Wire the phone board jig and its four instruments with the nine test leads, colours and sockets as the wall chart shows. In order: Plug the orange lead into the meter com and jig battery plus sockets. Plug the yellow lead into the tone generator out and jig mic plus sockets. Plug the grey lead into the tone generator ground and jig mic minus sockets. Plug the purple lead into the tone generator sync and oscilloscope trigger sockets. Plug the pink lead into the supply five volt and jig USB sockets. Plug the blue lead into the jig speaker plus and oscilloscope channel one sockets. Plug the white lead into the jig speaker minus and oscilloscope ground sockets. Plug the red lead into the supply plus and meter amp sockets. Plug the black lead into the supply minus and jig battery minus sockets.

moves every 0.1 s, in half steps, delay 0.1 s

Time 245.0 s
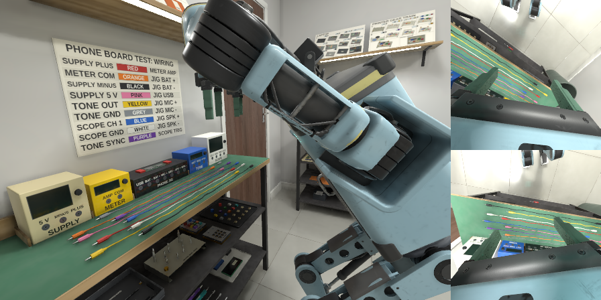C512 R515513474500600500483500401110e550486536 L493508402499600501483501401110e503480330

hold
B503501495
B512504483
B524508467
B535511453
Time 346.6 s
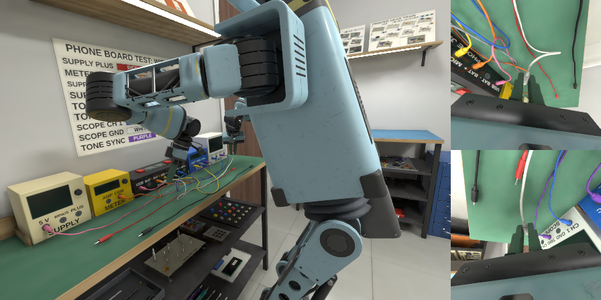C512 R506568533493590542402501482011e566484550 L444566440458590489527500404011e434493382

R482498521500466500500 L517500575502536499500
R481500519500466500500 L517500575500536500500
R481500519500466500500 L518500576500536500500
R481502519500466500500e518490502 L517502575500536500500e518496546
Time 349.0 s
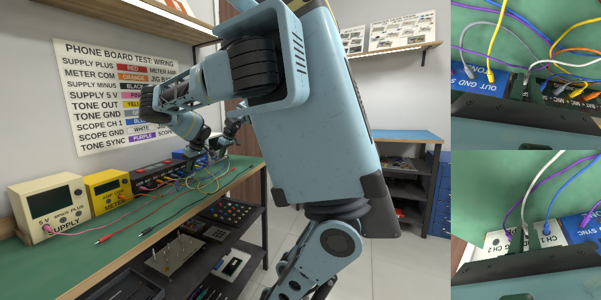C512 R489576549464590522446499416011e571486551 L450575493463590524447501415011e449498412

hold
R498500504500500500500
hold
hold
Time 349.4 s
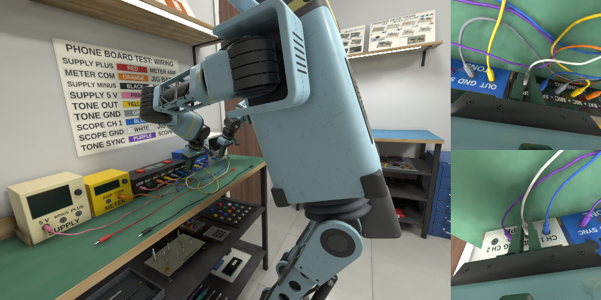C512 R488576549464591522446499416011e571486551 L450575494463590524447501415011e449498412

R497500502
R493500504 L492502503
R493500507 L490502507
R489500509 L488502508
R486500511 L487502509
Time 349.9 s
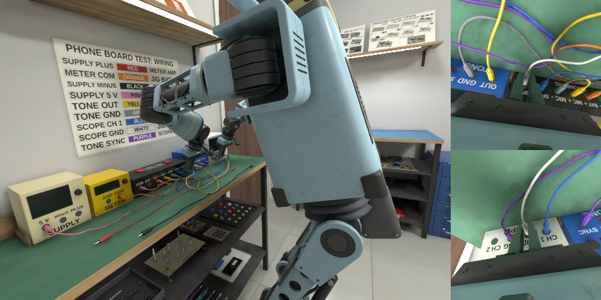C512 R488576549464591522446499416011e571486551 L449575494463590523447501415011e449498412

R485500510 L484502508
R483500511 L482502512
R481500515 L480502513
R478500517 L478502514
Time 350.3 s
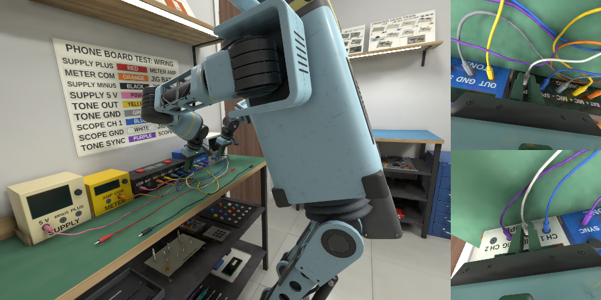C512 R487576550465591522445499416011e569486551 L448575495464590523447500415011e450499413

L483502511
hold
hold
R491498508 L490502507
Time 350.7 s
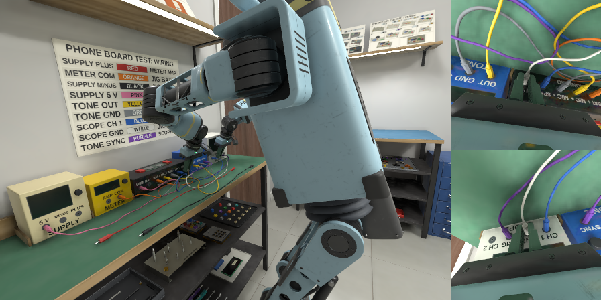C512 R486576551465591521446499416011e568486551 L448575495464591523447500415011e450499413

R495498503502500503513 L497502502502500503512
R497498502 L498502501
hold
hold
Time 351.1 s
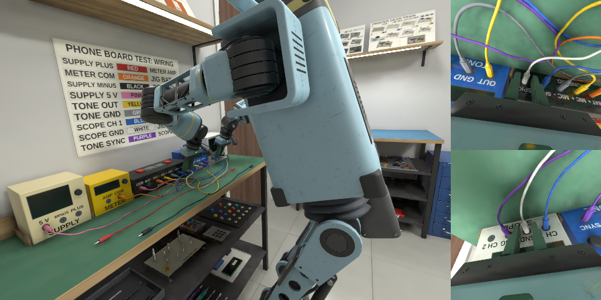C512 R485576551464591522446499416024e569485551 L447575495463590523447500415023e450499413

R503496498 L503494498
R507476496 L507472493e491476494
R512454492500504500500 L509450485500498500500e484462486
R518454479500516500500 L498452456500486500500e473466470
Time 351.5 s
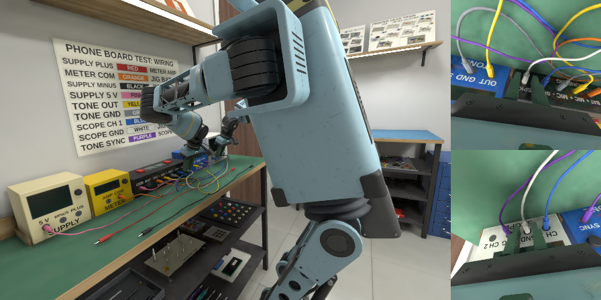C512 R486572551464591522445499416024e572483551 L448571494463590524447500415023e448494411

R521468470500526500500 L487470425500474500500e465476453
R517482468500532500500 L475486409500466500500e463484443
R514490470501534502500 L469494404499464498500e465490439
R514500470500534500500 L469500404499464498500e470496439
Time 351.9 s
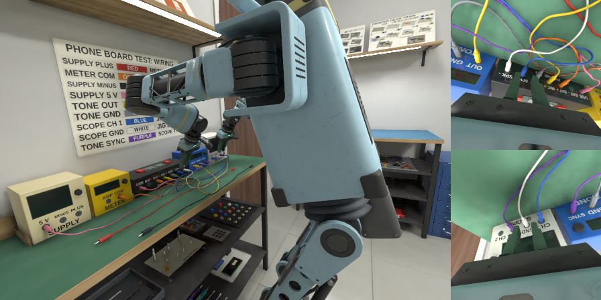C512 R491566544469591529430499429024e571482551 L445565478459590516465501406023e440491399

R514500470500534500497 L469500404500462500500e473496436
R514500470500534500500 L469500404500462500500e477496434
R513502468500534500500 L468502402499462498500e478498433
R511502469500532500500 L469502404497464499500e481498434
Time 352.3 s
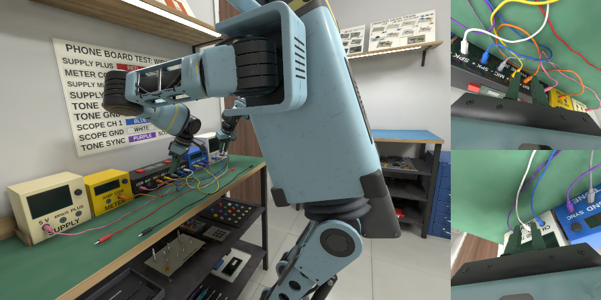C512 R494566538478590537414499450021e566483550 L438565457457590505492501400023e435490385

R514502470499534498500 L469500404497464499500e484498432
R515500471499534498500 L470498405500464500500e489498428
R514500470500534500500 L470500405500464500500e493498426
R514502470500534500500 L469502404499464498500e494498425
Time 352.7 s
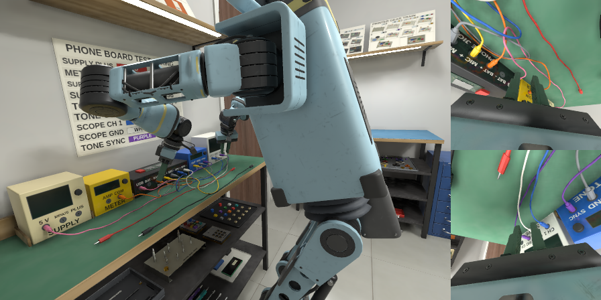C512 R497566531488591541404500473021e559485549 L431565435458590493520501402023e432489368

R514504470500532500500 L469500404499464498500e499498425
R514506470500532500500 L470500405500462500500e503498424
R514506470500534500500 L470500405498462501497e506496425
R514512470499534498500 L470502402497464499500e511498424
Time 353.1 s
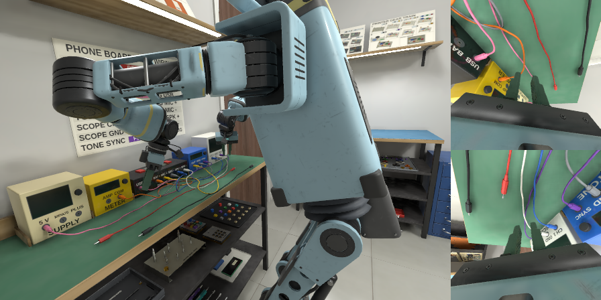C512 R500567525499590543400499499021e553488547 L424565414462591481547501412022e433489351

R514514470499534498500 L470500405500464500500e515496424
R514516470500534500500 L470502405500464500500e519496426
R514522470500532500500 L471512407500466500500e520502432
R512524471500532500500 L472524413500468500500e521506444
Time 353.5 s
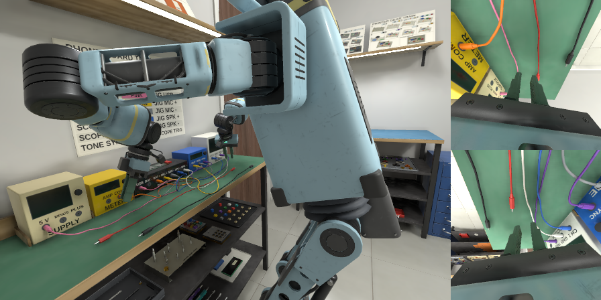C512 R503570519509590542402500522021e549491544 L419566396468591473566501425020e435488339

R513526472500532500500 L475536424500470500500
R511522476500528500500 L480540439498476501500
R510520482499520498500 L488540455500484500500
R503510491498510501500 L492522477500492500500
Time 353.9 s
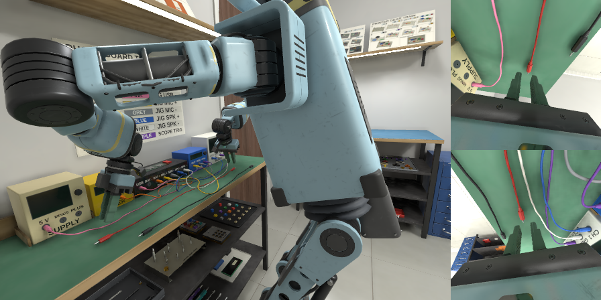C512 R506575512520590538411500545021e545497541 L413574378475591466582501443020e440491328

hold
R501500502500500500500
hold
R500502500500500500497 L501502502
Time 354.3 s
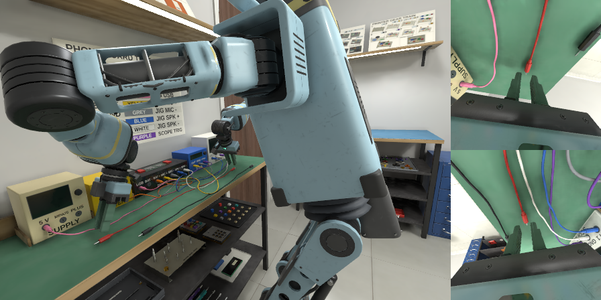C512 R506576512521591537412500548021e545498541 L412576376476591465583501445020e440491327

R499518498499502498497 L505516504
R499532498 L509530506500498500500
R500536500 L506534506
R500530500 L502528503
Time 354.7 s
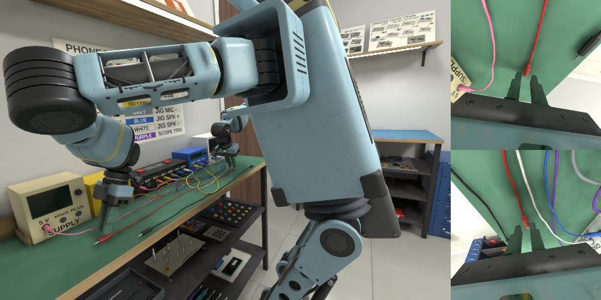C512 R506581512522590537413501549018e544501540 L413580377476591465584501445020e439494330

R500520500 L500520500
R500510500 L500512500
hold
hold
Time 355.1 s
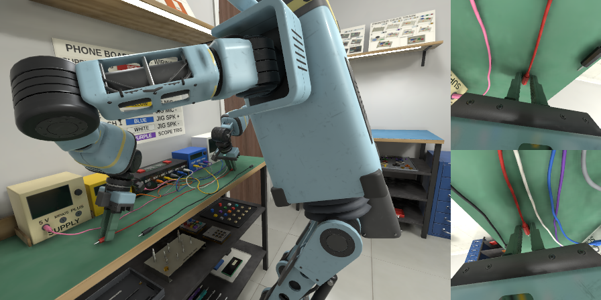C512 R506584512522590537413501549017e544502540 L413583377476591465584501446020e439495330

R500506500497500499483 L500504500500500500480
hold
hold
hold
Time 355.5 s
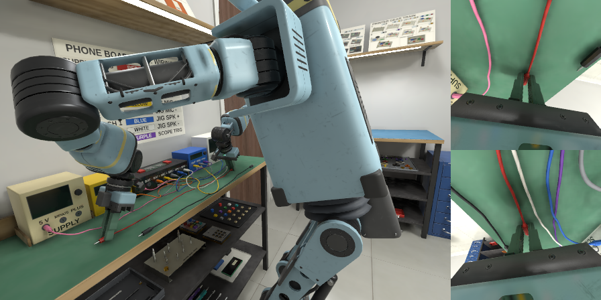C512 R505584512521591536413501549011e544502540 L413583377476591465584501446011e439495330

R502504496 L501502502
R498492482 L510490512
R492474465 L522472524e494486509
R487444465 L522444526e494474506
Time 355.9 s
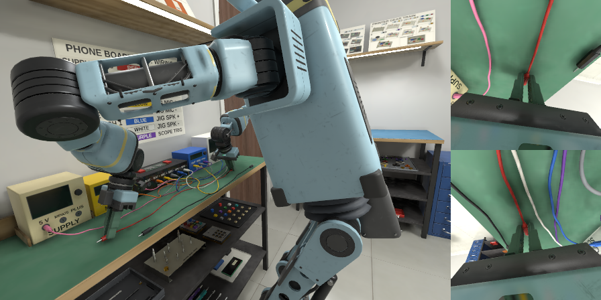C512 R505582508522591536413502549011e542502539 L416581379476591465584501445011e438494331

R490428470 L520430523e497472499
R494432480 L515434516
R497450488 L508450509
R497472495 L500470504
